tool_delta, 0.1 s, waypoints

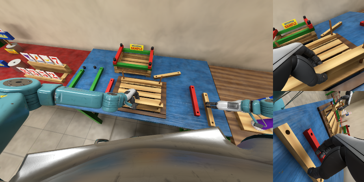R 493 553 228, 8 91 40, -98 0 19, 41, tips 15 19 125, 21 74 126, 4 75 125. L 3 516 247, 40 91 -8, -17 -1 -99, 21, tips 15 -28 124, 20 -63 125, 4 -64 125. Base. Camera 610, 0 85 53, 100 0 0

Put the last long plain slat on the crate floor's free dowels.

R500500500500500500501t500500499i500501499m500500500 L495500512499499499486t502484495i500510497m500505498
